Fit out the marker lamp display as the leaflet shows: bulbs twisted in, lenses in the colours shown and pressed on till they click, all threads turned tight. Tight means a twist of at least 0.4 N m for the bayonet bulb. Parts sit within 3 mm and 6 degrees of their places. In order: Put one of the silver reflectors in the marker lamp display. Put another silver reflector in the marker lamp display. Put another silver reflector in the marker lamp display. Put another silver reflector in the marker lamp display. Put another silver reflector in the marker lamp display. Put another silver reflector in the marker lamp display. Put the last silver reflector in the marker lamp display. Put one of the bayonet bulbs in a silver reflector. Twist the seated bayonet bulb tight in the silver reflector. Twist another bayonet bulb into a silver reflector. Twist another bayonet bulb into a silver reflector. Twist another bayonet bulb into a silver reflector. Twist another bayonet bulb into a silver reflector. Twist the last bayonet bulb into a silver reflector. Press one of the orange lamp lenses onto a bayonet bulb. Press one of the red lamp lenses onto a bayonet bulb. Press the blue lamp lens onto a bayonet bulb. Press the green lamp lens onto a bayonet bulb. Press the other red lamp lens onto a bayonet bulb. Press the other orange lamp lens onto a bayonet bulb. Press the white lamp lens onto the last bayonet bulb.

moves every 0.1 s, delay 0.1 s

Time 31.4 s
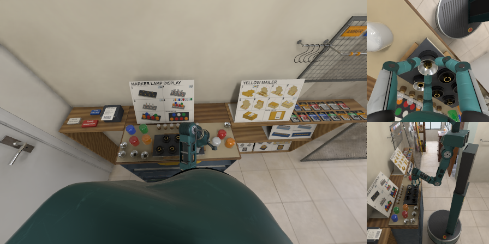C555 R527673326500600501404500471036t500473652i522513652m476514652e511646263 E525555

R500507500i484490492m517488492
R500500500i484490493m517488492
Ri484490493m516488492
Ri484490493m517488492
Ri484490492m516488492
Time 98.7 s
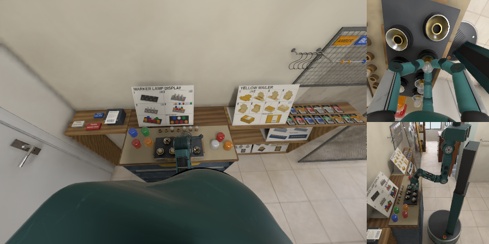C555 R507682326500600500459500409018t500483651i514508651m484509651e510648250 E525555

R500503500500552500500i477486485m524485484
R501502501499553500500i477486485m523485484
R501501501499542499500t500510496i488492494m513492494
R501498501499521499500t500499500i499500500m501500500
R501497501499498500500i501500500m499500500
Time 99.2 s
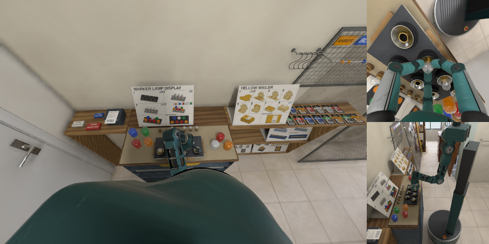C555 R508682325500600501405501469019t500482651i515509652m484509652e507647260 E525555

R501498501499473500500t500499499i501501499m499501499
R501498500500456500500t500498499i501500499m499501499
R501499499500450500500t500497500i501501499m498501500
R500500500501449500500i502501500m497502500
R500500500501448501500
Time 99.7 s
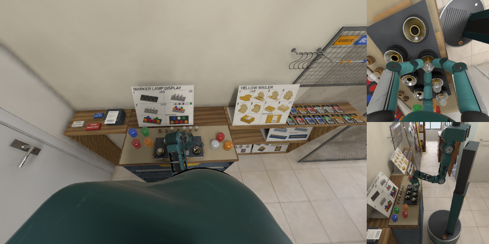C555 R508681325500600499442500419025t500479651i517510651m481511651e510648250 E525555

R500500500501456501500t500501502i498499501m502499501
R500500501501476500500t500507502i492495501m508495501
R500501500t500510501
Rt500505500i496497500m503498500
Rt500506496i492495495m509495495
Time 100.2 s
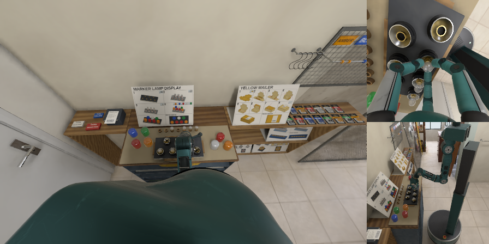C555 R507681326500600500488501401020t500482654i515509654m483510654e511648247 E525555

Rt500514491i482489487m519489488
Rt500521487i474485480m527485481
R500502500500503500500t500520489i475486482m526485483
R500504500500510500500t500521488i473485481m528484481
R500505500500518500500t500524486i470483477m531482477
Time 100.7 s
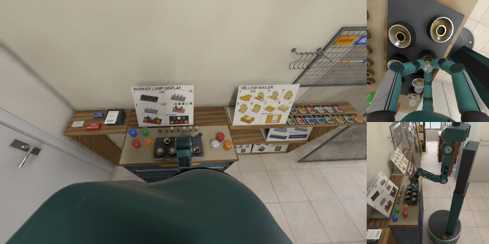C555 R507682325500600501484501401017t500483652i514508652m484509652e511648247 E525555

R500505500499525500500t500527483i467481473m534480473
R500505500499530500500t500530481i464480469m537479469
R500505500499532500500
R500505500499532500500t500529481
R500505500500532500500
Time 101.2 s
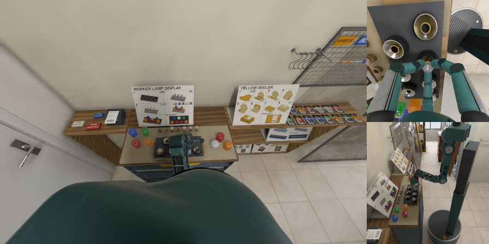C555 R508682326500600500440500420017t500484651i514508652m484509652e509648252 E525555

R500505501500533500500
R500505501499534500500
R500505502499529499500
R500505502499517499500
hold
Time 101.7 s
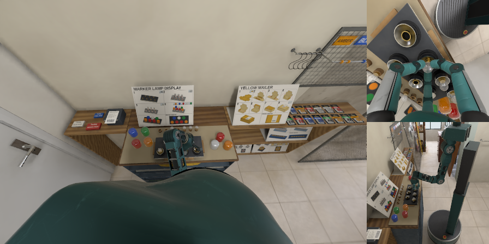C555 R508682326500600501409501459016t500485651i512507651m483510652e507647259 E525555

Rt500528482i466481471
hold
R500505503t500518490i478488485m525486484
R500502503t500503499i496498498m505497498
R500501503t500499500i501500500m500500501
R500501503500503500500t500499500i501501500m499500500
